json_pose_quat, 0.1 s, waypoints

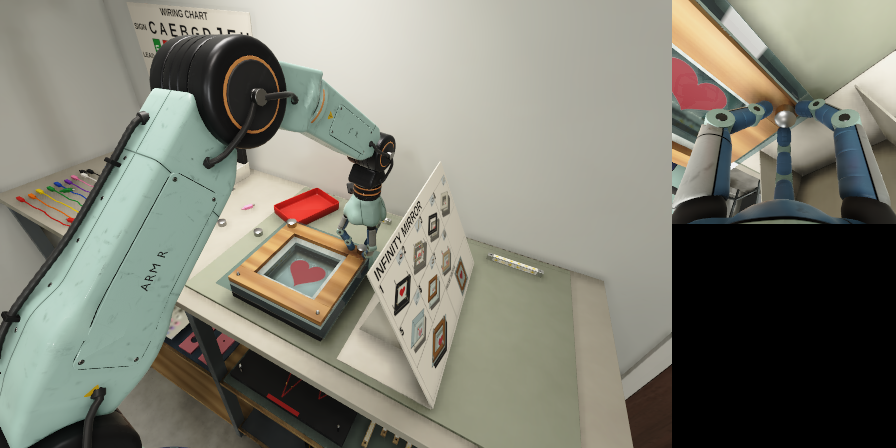R 421 -364 935, -1 0 -100, -27 -96 1, 31, tips 0 -24 147, 20 12 146, -20 12 147. Base. Camera -147 -245 1445, 79 -8 -61, -7 -100 3
{"arm": {"position": [0.421, -0.364, 0.935], "rotation": [0.003, 0.990, -0.138, -0.006], "gripper": 0.031, "thumb": [0.000, -0.024, 0.147], "index": [0.020, 0.012, 0.146], "middle": [-0.020, 0.012, 0.147]}, "base": [0.000, 0.000, 0.000]}

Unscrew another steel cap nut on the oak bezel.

{"arm": {"position": [0.421, -0.363, 0.936], "rotation": [0.005, 0.928, -0.374, -0.005], "thumb": [0.000, -0.023, 0.147]}, "base": [0.000, 0.001, 0.001]}
